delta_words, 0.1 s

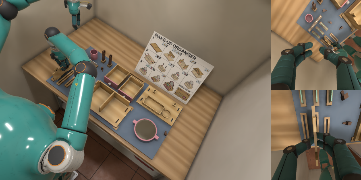R -267 903 682, 5 100 -4, 82 -7 -56, 0, tips 0 -10 144, 12 7 146, -12 7 146. L -195 694 810, -1 100 0, 8 0 -100, 16, tips 0 17 145, 12 -16 146, -12 -16 146. Base. Camera 1020, 15 84 53, 98 -17 0

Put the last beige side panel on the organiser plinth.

R right 43 up 18 near 28 tipaway 0 open 1t500527483i500479488m500479488 L right 0 open 1t500499500i500500500m500500500 B500500500
